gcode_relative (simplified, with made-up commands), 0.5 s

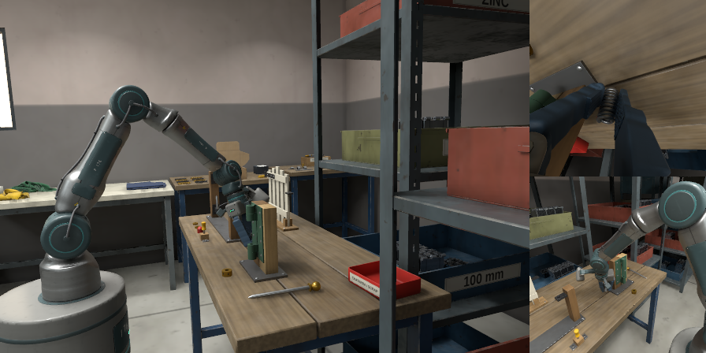R 573 118 50, 31 -20 -93, 49 87 -3, 22. Camera 469 -1078 415, 12 99 -12, 99 -13 -3

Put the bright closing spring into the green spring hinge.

G91 G1 X-53.7 Y-44.2 Z21.4 A3.6 B1.9 C14.0 S0.0
